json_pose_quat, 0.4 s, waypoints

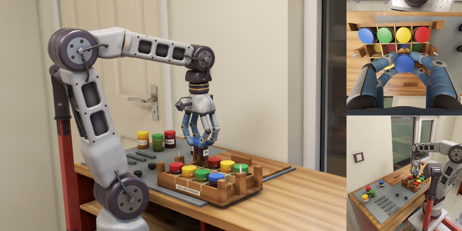R 586 -30 149, 0 0 -100, -13 99 0, 24, tips 19 -19 146, 18 20 146, -18 20 146, -18 -19 146. Base. Camera -418 -1314 601, 56 80 -22, 81 -59 -5
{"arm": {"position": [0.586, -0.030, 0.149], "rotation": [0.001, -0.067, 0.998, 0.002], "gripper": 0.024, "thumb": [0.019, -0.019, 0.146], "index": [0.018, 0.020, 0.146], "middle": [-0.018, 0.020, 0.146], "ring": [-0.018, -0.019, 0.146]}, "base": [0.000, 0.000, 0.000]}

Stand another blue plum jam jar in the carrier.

{"arm": {"position": [0.587, -0.031, 0.131], "rotation": [0.001, -0.067, 0.998, 0.001], "gripper": 0.009, "thumb": [0.019, -0.007, 0.141], "index": [0.018, 0.002, 0.139], "middle": [-0.018, 0.003, 0.139], "ring": [-0.018, -0.001, 0.140]}}
